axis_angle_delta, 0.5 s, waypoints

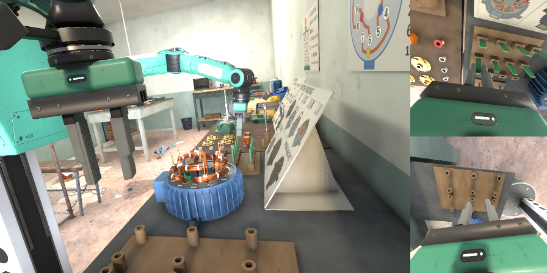R 569 -342 1033, 1 0 -100, -96 -26 -1, 32. L 653 339 902, -14 0 -99, -1 -100 0, 14. Base. Camera 749 -571 1122, -25 94 -23, 97 22 -13

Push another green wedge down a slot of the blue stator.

right position: 0.0 0.0 0.0
left position: -1.5 -5.4 9.4; rotation: 0.00 -0.04 -1.00 10.3; gripper: 0.0
base: 0.0 0.0 0.0
